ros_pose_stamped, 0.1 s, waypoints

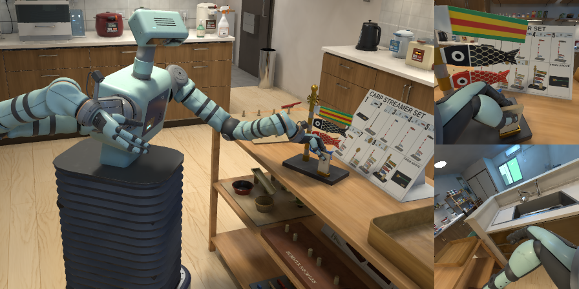R 296 -479 342, 72 57 -39, 53 -82 -21, 81, tips 13 -10 103, 18 89 104, 3 90 105. L 713 128 91, 65 -32 -69, -41 -91 3, 3, tips 13 -29 105, 20 -44 106, 5 -46 105. Base. Camera 711 -1365 732, -24 89 -39, 96 27 3
right_pose: {position: {x: 0.2959, y: -0.4787, z: 0.3423}, orientation: {x: -0.815, y: -0.179, z: -0.496, w: 0.238}}
right_gripper: {position: 0.0806}
right_thumb: {thumb_x: 0.0126, thumb_y: -0.0103, thumb_z: 0.1033}
right_index: {index_x: 0.0178, index_y: 0.0890, index_z: 0.1043}
right_middle: {middle_x: 0.0034, middle_y: 0.0896, middle_z: 0.1053}
left_pose: {position: {x: 0.7125, y: 0.1281, z: 0.0906}, orientation: {x: 0.901, y: -0.187, z: 0.379, w: 0.096}}
left_gripper: {position: 0.0030}
left_thumb: {thumb_x: 0.0127, thumb_y: -0.0293, thumb_z: 0.1048}
left_index: {index_x: 0.0204, index_y: -0.0438, index_z: 0.1060}
left_middle: {middle_x: 0.0050, middle_y: -0.0460, middle_z: 0.1054}
base: {forward: 0.0000, left: 0.0000, turn_left: 0.000}

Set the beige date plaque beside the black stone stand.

right_pose: {position: {x: 0.2961, y: -0.4787, z: 0.3424}, orientation: {x: -0.815, y: -0.179, z: -0.497, w: 0.237}}
left_pose: {position: {x: 0.7143, y: 0.1298, z: 0.0883}, orientation: {x: 0.904, y: -0.182, z: 0.373, w: 0.106}}
left_gripper: {position: 0.0000}
left_thumb: {thumb_x: 0.0139, thumb_y: -0.0464, thumb_z: 0.0988}
left_index: {index_x: 0.0184, index_y: -0.0380, index_z: 0.1030}
left_middle: {middle_x: 0.0045, middle_y: -0.0390, middle_z: 0.1020}
base: {forward: 0.0003, left: -0.0006, turn_left: 0.000}
